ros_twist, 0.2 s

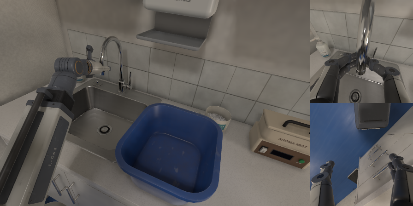R 442 -169 960, 0 0 -100, 0 100 0, 126, tips 0 -75 146, 12 74 147, -12 74 147. L 327 727 1151, 47 80 -37, 86 -51 0, 12, tips 0 15 145, 12 -12 145, -12 -16 146. Camera 269 -6 1471, 35 73 -59, 92 -37 9

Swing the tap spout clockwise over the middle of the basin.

right_twist: {linear: {x: 0.000, y: 0.000, z: 0.000}, angular: {x: 0.00, y: 0.00, z: 0.00}}
right_gripper: {position: 0.126}
right_thumb: {thumb_x: 0.000, thumb_y: 0.000, thumb_z: 0.000}
right_index: {index_x: 0.000, index_y: 0.000, index_z: 0.000}
right_middle: {middle_x: 0.000, middle_y: 0.000, middle_z: 0.000}
left_twist: {linear: {x: -0.055, y: 0.048, z: -0.003}, angular: {x: 0.01, y: 0.01, z: -0.05}}
left_gripper: {position: 0.000}
left_thumb: {thumb_x: 0.000, thumb_y: 0.029, thumb_z: 0.008}
left_index: {index_x: 0.000, index_y: 0.000, index_z: 0.000}
left_middle: {middle_x: 0.000, middle_y: -0.038, middle_z: 0.014}
